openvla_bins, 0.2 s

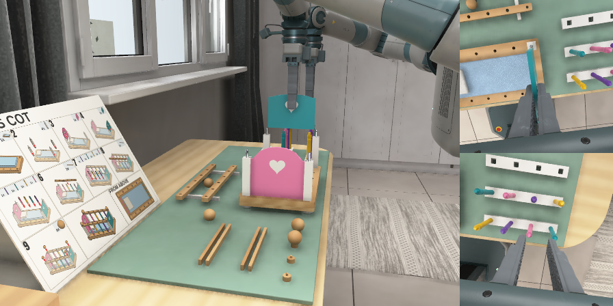R 266 -181 1396, 1 97 24, 26 -24 94, 35. L 175 -136 1170, 0 97 24, 25 -24 94, 5. Base. Camera 374, 0 -97 -24

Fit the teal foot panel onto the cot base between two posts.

128 128 128 128 128 128 71 128 136 130 128 128 128 0 128 128 128
